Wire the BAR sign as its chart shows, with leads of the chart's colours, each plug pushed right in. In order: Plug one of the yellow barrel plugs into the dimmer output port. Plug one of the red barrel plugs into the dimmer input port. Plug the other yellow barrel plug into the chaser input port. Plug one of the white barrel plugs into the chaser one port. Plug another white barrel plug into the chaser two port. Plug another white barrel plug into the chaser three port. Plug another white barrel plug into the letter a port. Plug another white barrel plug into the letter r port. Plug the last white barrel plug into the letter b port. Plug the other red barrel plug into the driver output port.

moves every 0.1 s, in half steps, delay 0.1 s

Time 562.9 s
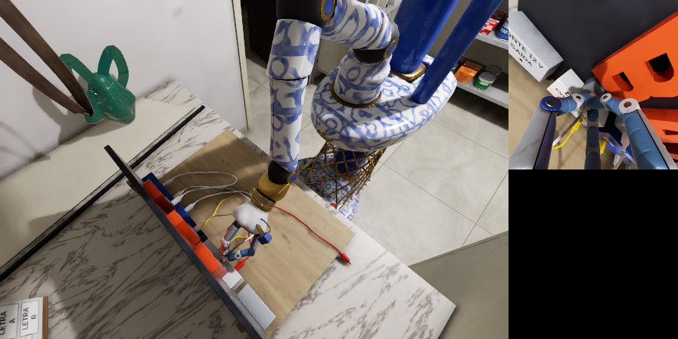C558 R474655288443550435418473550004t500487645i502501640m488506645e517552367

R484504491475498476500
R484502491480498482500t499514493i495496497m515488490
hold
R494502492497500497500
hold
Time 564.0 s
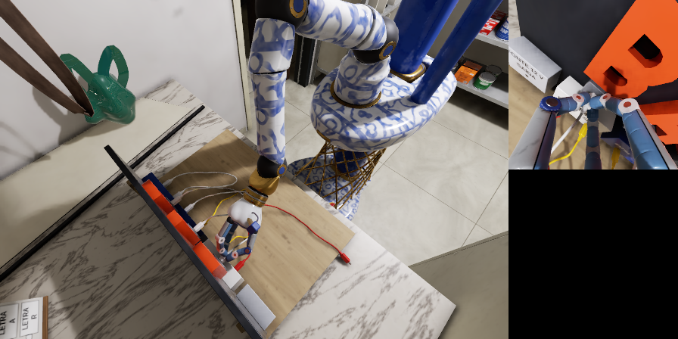C558 R472655288451547427415493553004t500487645i502501640m488506645e508556376

hold
R496500493509500511500
R493500488519500520500
R493500488517500515500
hold
Rt499514493i496495497
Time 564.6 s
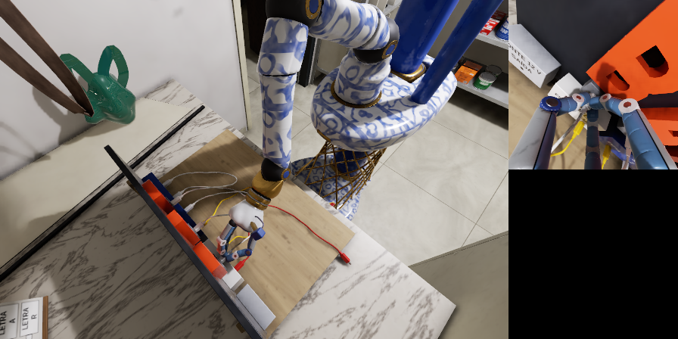C558 R472655287447550431416480551003t500487645i502501639m487506645e512554371

hold
R494502492
R497502495
R501500498
R500500500
hold
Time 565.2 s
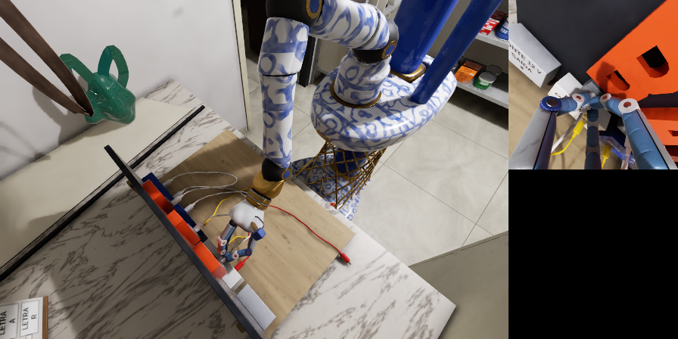C558 R472655287447550432416480551003t500487645i502501640m488506645e513553371

Rt499514492
Rt499514492i496495496
Rt499511494i497496497m511491493
R499500498t500504498i499499499m504497498
Rt500499500i501500500m499500500
Rt500499500i501501500m499500500
Rt500498500i502501501m499500500
Rt500498500i503502501m498500500
Rt500496500i504502501m497501500
Rm496502499
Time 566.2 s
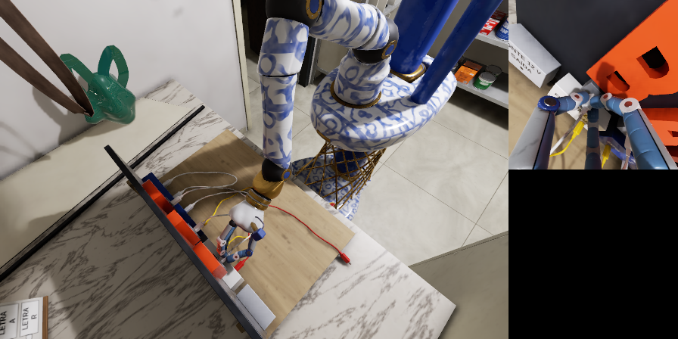C558 R472655287446549432416480551008t500484645i504502640m485508646e513553371

R500500500i503502501m498501500
Rt500498500i507505503
Rt500498501i509506504m499501501
R501500502t500498501i509505504
R503498503t500498501i506504503m499501501
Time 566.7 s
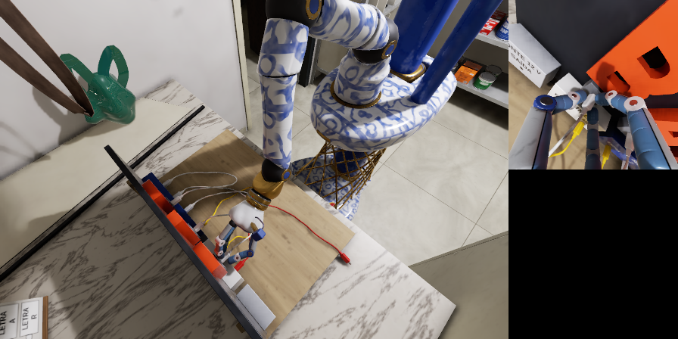C558 R472655287446549432416480551020t500480646i512507643m482509646e513554371

R509488507i504502502m499501501
R515478513499500502500
R530472527499496504500
R547476538500490506500i501501500
R565500549501480511500
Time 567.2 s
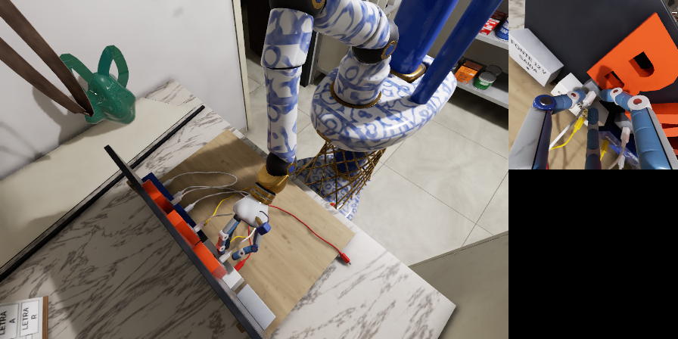C558 R476651290447549431416479550027t500478646i518510646m481511647e515549373

R580526556503470513500
R584540557502466515500e480522505
R586542557501464517500
R586542557501464517500
R584540557501464517500
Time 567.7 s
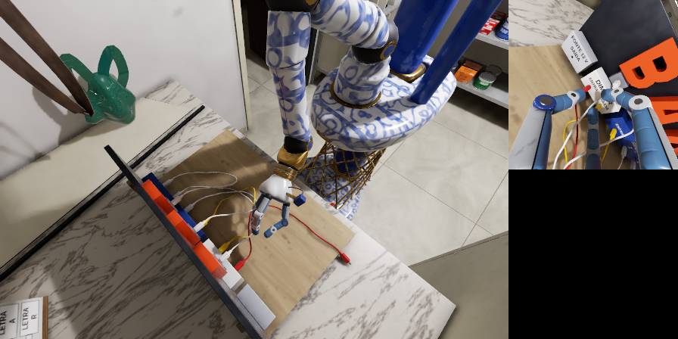C558 R497656304459544420410467528028t500478646i519511646m481511647e512551376

R579534545500464515500
R573528529499462510500
R564522510500460508500
R555516495500460506500
R550512483499460504500
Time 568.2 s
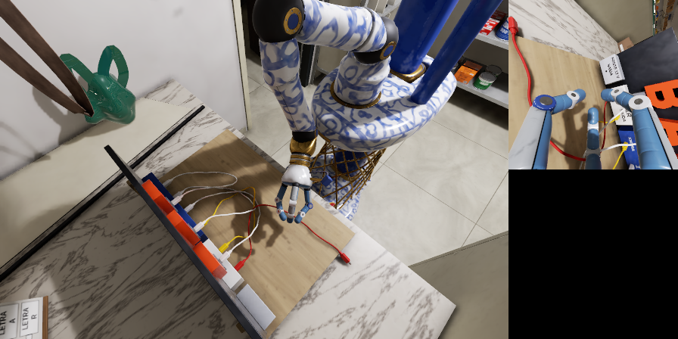C558 R517664314483541410410456497028t500478647i519511646m481511647e506560375

R546506476499460502500e508498486
R540502470500460500500
R539500465502460501500
R537500463502460501500
R537500463502460501500
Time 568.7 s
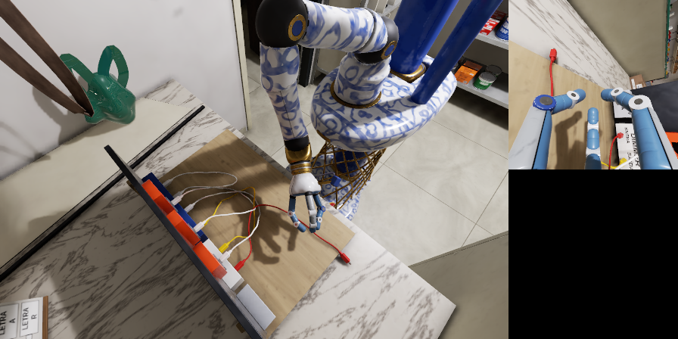C558 R530666307515540410418454466028t500478647i519511646m481511647e508560372

R538500467506462502500
R539500473513466504500
R538510484518472509500
R533522495521474512500
R527536501518474511500
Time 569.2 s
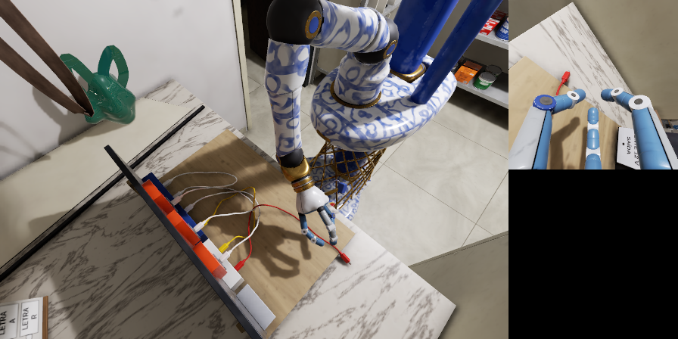C558 R542667299541548423435456438028t500478647i519511646m481511647e514557366

R522546502510474507500
R516540500507480504500
R510526501505488504500
R506512502502494501500
hold
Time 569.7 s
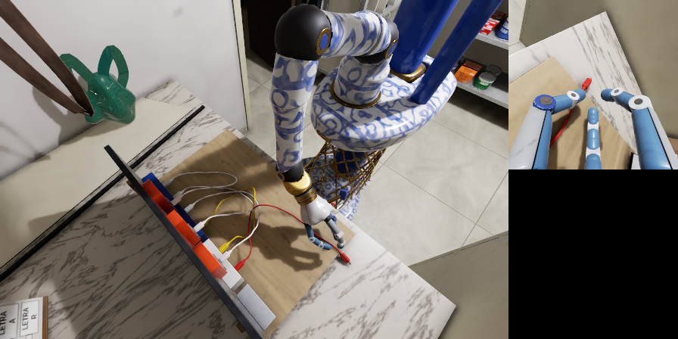C558 R547677300551558437452459423028t500478647i519511646m481511647e516561360

hold
hold
R504500495503500503500
R509502490509500507500
R515504483513500512500
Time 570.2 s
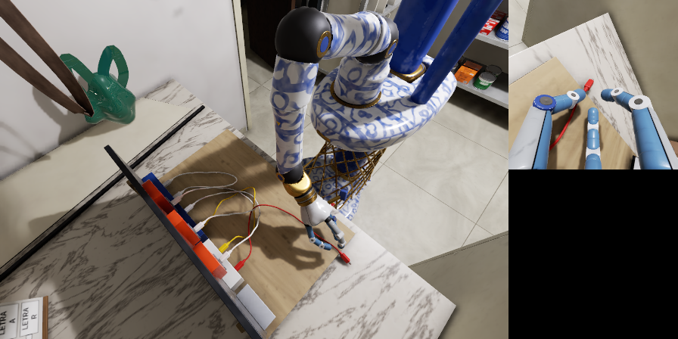C558 R548678300552559438453460422028t500478647i519511646m481511647e517562359

R521504479518500516500
R524506474522500519500
R525510472523500521500
R521514477518500518500
R516518482513500512500
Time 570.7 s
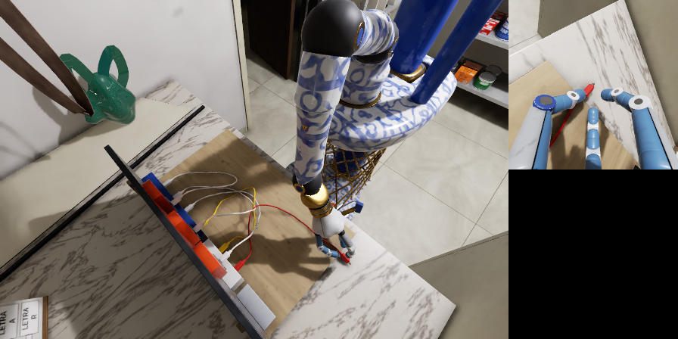C558 R553680294543575450458467415028t500478647i519511646m481511647e529556352

R509524490509500507500
R503524497
R500514500
hold
hold
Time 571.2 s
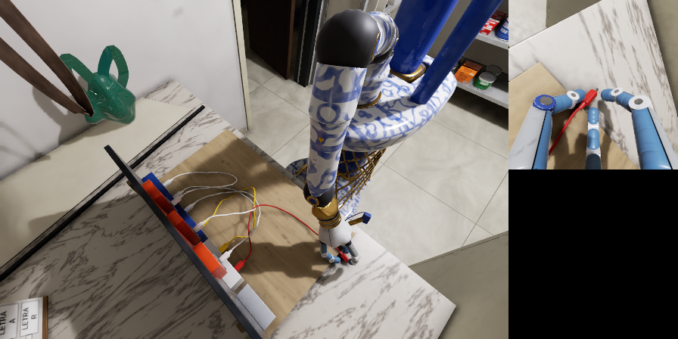C558 R555686292538581455460471413027t500478647i519511646m482511646e533558348

hold
R501502502t500503500i498499500m502498500
R501504504500502500500t500508500i494496500m507496500
Rt500507500m505496500
R501502502t500505498i494496497m506495497
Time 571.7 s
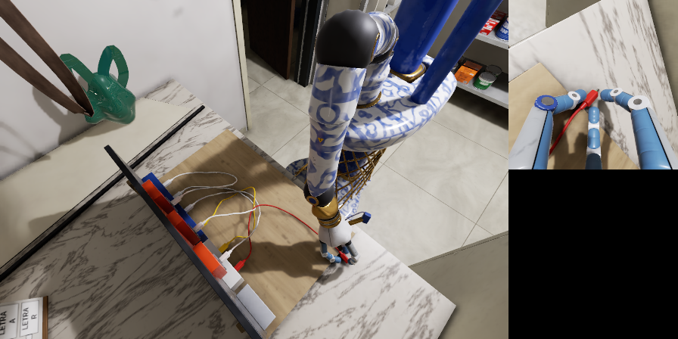C558 R555686292538581455460470413022t500481647i517510646m485511647e532558348

Rt500508495i490494494m510492493
R500500500t500506496i494496496m507494495
R496494499496502499500t500506497i496498498m505494497
R494486498493506496500m502494499
R490476497488510492500i499500500m501494499
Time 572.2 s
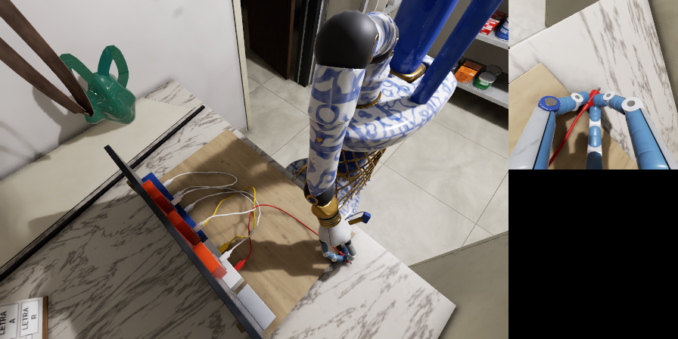C558 R555686292538580454459470414008t500485645i507504642m491509644e532559349

R485468496484514489500e485490517
R481462495479518486500e482490520
R475458493478520483500
R468460489478524483500t500508497i498499499m504492497
R460466487481528486500t500510496i496497498m505491496
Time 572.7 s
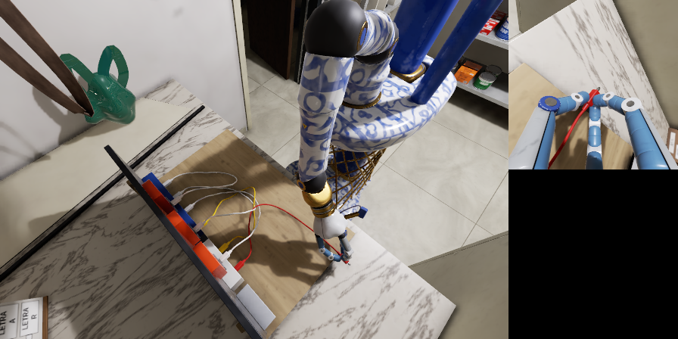C558 R551677290538568437444463426007t500485645i507504642m491508645e527556354

R451476482485532487500t500511495i494497497m507490495
R448486479489532489500i496498498m506490496
R446496479493534490500t500512494i496497497m507489494
R448498479494536490500t500513493i494496496m509487493
R453500481496536493500t500515492i493495495m511486491
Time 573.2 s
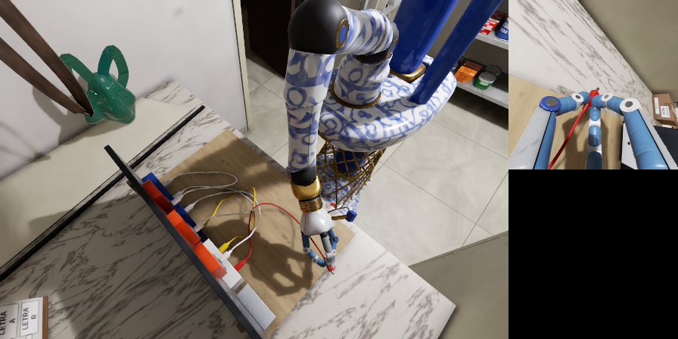C558 R537671285524556421422463450005t500485646i505502641m491508645e522557357

R459500482495536495500m510486492
R465500484497538497500i494497496e518504480
R467498484497538497500e523502477
R470500487497538497500e522504479
R472500488497538497500m509485492e522506479
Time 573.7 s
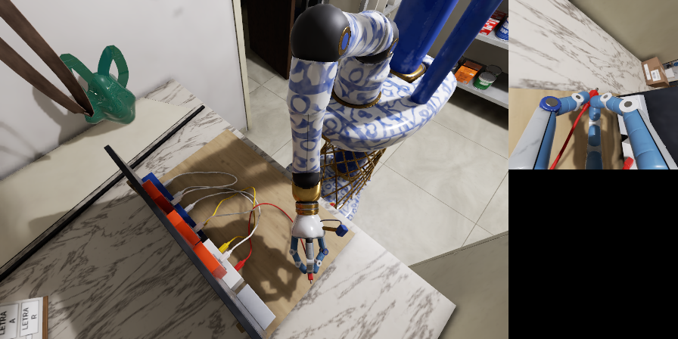C558 R525671280499552415408466480004t500485646i504501640m492508645e523559355

R475500487497538497500e525506478
R473500486496538499500e525508476
R471502486496538499500e525510476
R469504485497538497500i495497497m509484491e525510476
R466506482495536496500
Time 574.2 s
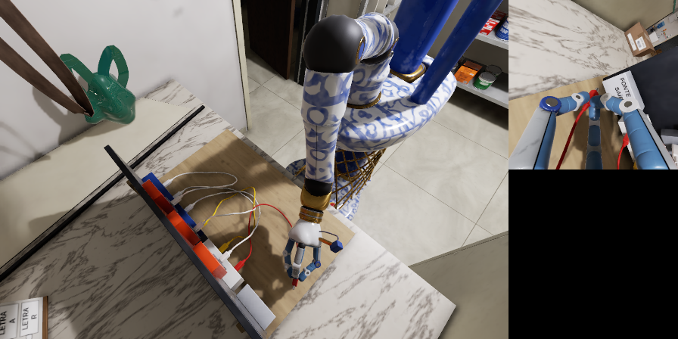C558 R516671277471550418406469514004t500485646i503501640m491507645e529561349

R464508480497536497500
R462514481497532497500
R464514481497528497500t500516491m508484491
R471512486499522498500
R480508488500514500500
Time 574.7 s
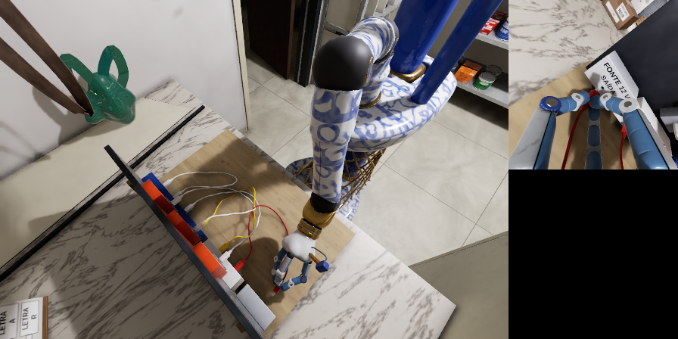C558 R505674273450549429414473542003t500485646i503501640m491507645e532567344

Rt500514492i499499500m505485494
Rt500512494i502501502m503488496
R500498500i502501501
hold
Ri500500499
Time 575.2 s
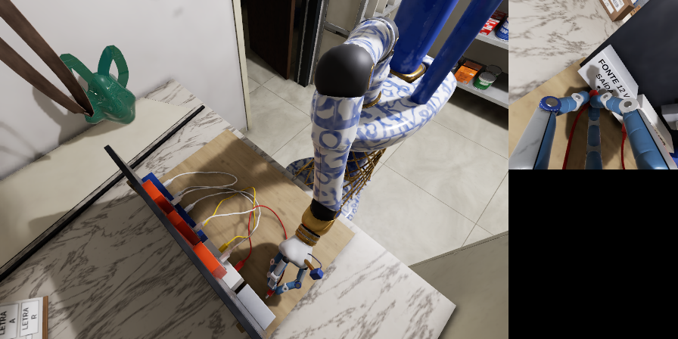C558 R503675271446549432416473548005t500485646i504502641m490507645e533569343

Rt500509495i500501500m502491497
R500500500t500508496i502502502m501492498
R498500499501502498500i502502502
R495500496504504495500t500507496
R491500493506504493500
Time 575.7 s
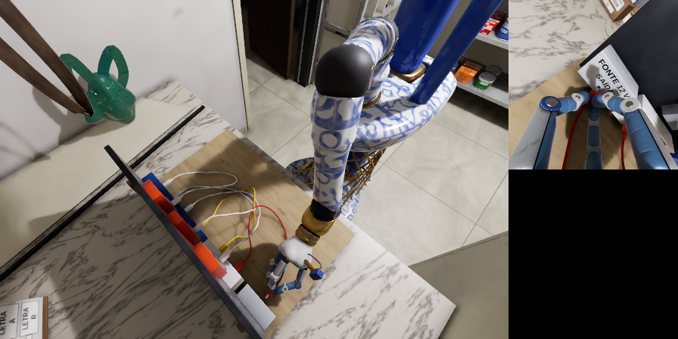C558 R503676271445549432416474548007t500485646i506503642m489508646e533569343

R491500493508506492500
R493500494508506492500
R497500495i499499499m504491496
R495500496503502497500t500507497i500500499m503492497
R493502496
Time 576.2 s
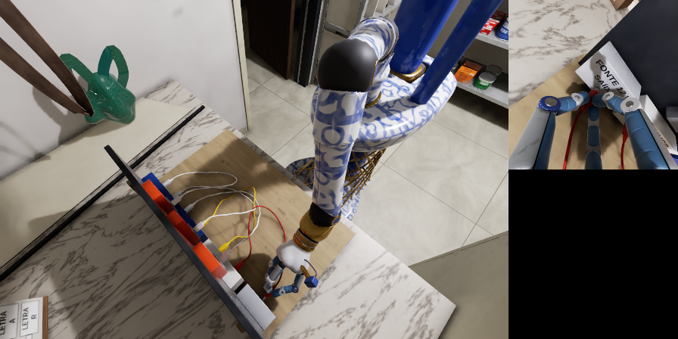C558 R501676270446556438417476550008t500485645i506503642m489507646e534567343

R493504496500500500500i501501501
R493504496
R493500496i499500500m505492496
R493498494t500509496i497498498m507491495
Rt500511495i495497497m509490494
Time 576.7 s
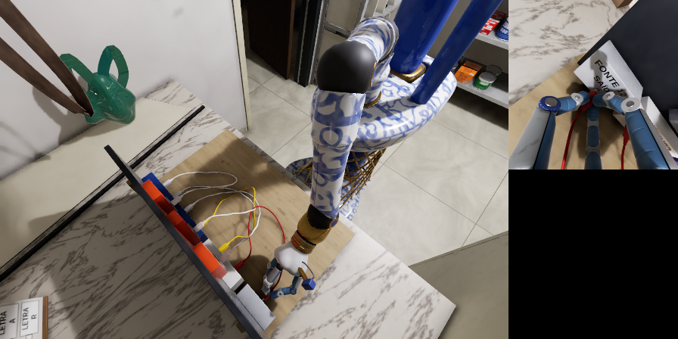C558 R500677269446557438417476550008t500485645i507504642m488507646e533567343

Rt500512494i494496496m511489492
R495498496t500514493i494496496m513488491
Rt500515492i493496496m514487490
hold
R495500496498500499500i494497496
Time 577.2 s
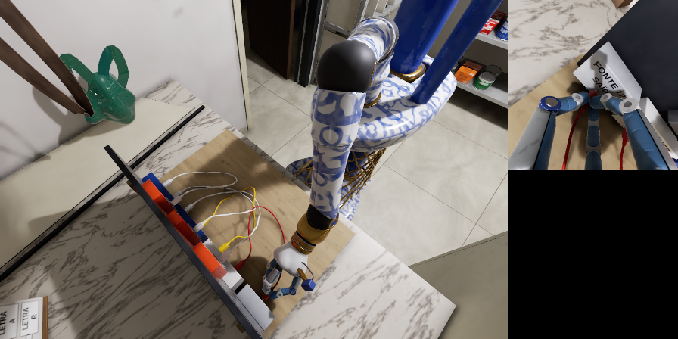C558 R499676268446557438417476550004t500486645i503501640m489507645e533567343

R492502498490500491500
R488502497482500482500
R487502496477500477500
R487502494475500476500
R487504494475500476500
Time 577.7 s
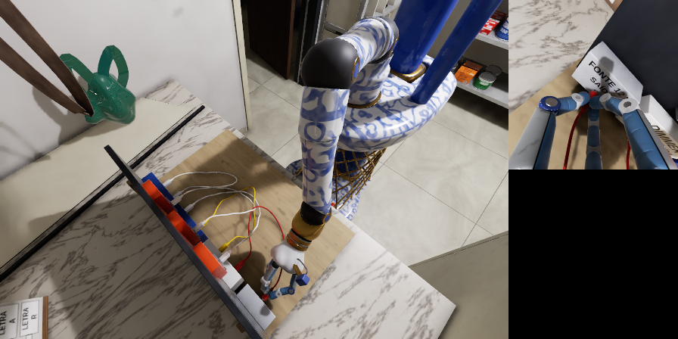C558 R499676268452556432415491552003t500486645i502501640m490507645e526569347

R486504492473500478500
R484504491473500478500
R484504489477500479500
R490502493485498485500i495497497m512488492
hold
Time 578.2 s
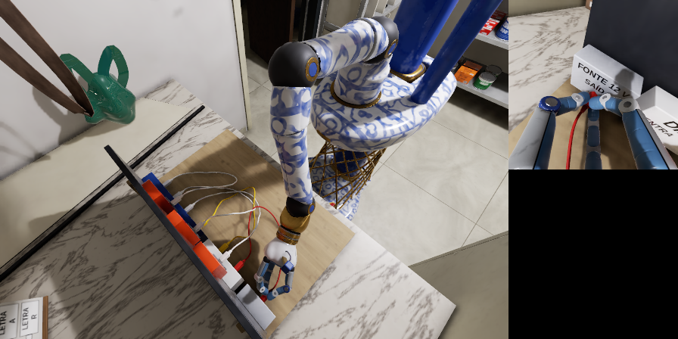C558 R497677268463549421417519552003t500486645i502500639m490506644e512576357

hold
hold
R497502495
R501500498
R501500498
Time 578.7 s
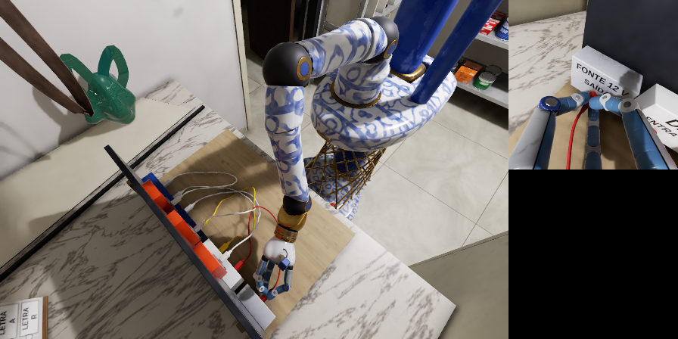C558 R497677268465548419417523550003t500486645i502501639m490507645e510577359

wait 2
Rt500508496i498498498m506494496
Rt500499500i500499500m501500500
Ri501500500m499500500
Rt500499500i502501500m499500500
Rt500498500i503502501m498500500
Rt500497500m497501500
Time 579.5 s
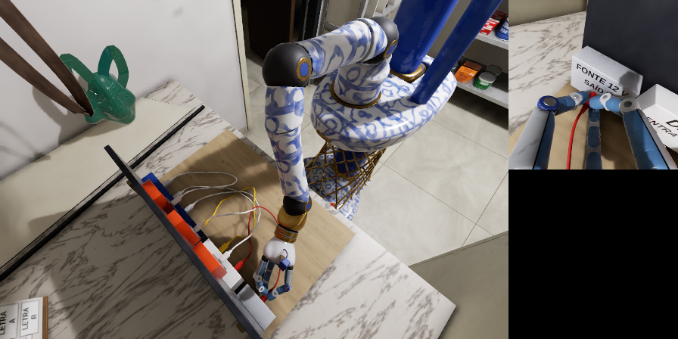C558 R497677268464547419417523550006t500484646i503501639m488508645e510577359

Rt500490501i512507504m490504501
R500500500t500492501i514509505m490505501
Ri514509505
Ri509506503
Ri507505502
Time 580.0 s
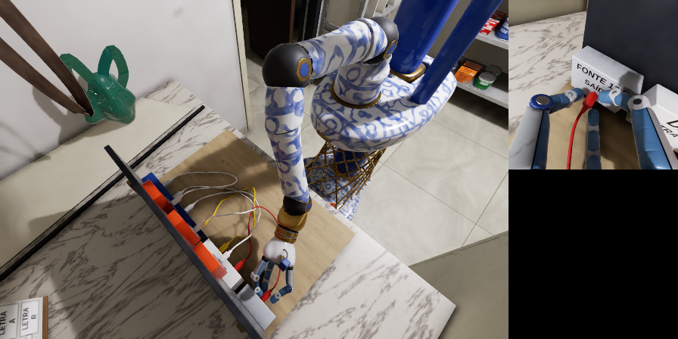C558 R497677268464547419417523550030t500474647i516509644m478513646e510577359

Ri508505502
Ri509505503
R499498502i509506503
R503492505i510506504
R506484508i510506503
R515468515500502500500i509505503
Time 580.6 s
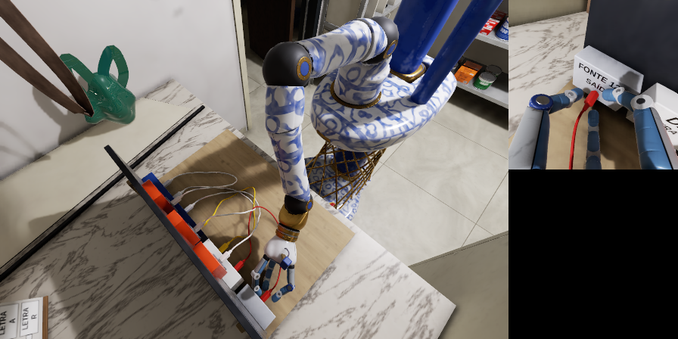C558 R498676269464547419417523550035t500474647i522513646m477513646e510576359

R528452527502504501500
R541442540506510500500i499499500
R550436551510516501500i495497498
R554434561516522502500i494496498e569402497
R555434563518524501500e581402500
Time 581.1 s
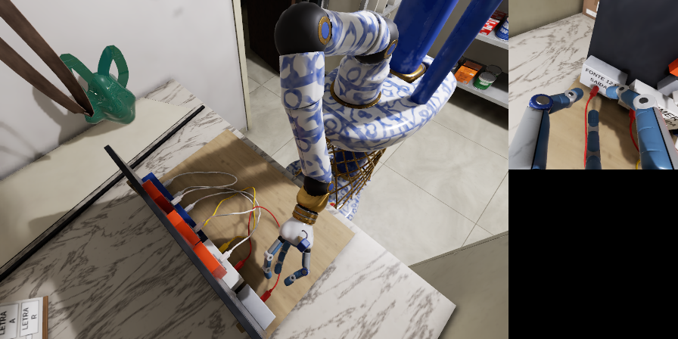C558 R507662279458551425421520558038t500474647i525515647m477513646e516560361

R557434564518526501500
R555434563518526501500
R554436561518526501500
R547444555516522500500
R538456542512518501500
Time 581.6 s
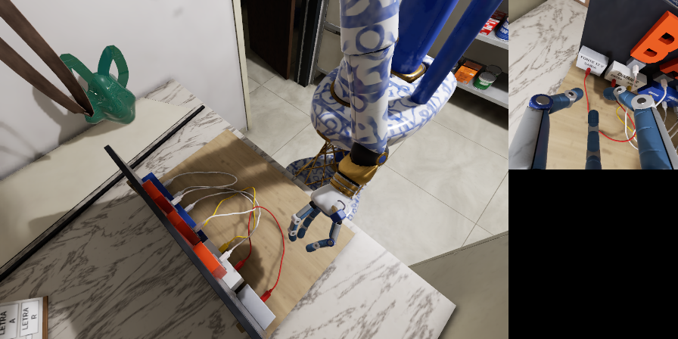C558 R522645296443561445435509576036t500474647i523513647m477513646e538537364

R525470528510514501500
R514484516
hold
R501498502
hold
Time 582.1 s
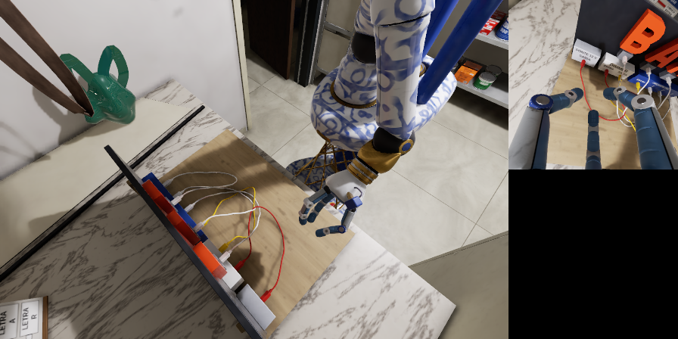C558 R526640302439564453441504581036t500474647i523513647m477513646e547529368

hold
hold
hold
hold
hold
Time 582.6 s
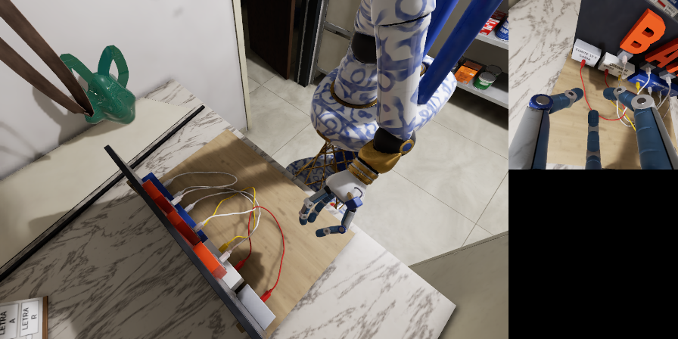C558 R526640302439564453441504581036t500474647i523513647m477513646e547529368

hold
hold
hold
hold
hold
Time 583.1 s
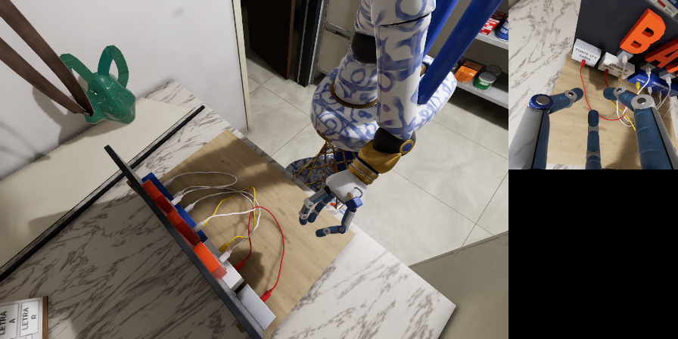C558 R526640302439564453441504581036t500474647i523513647m477513646e547529368

done
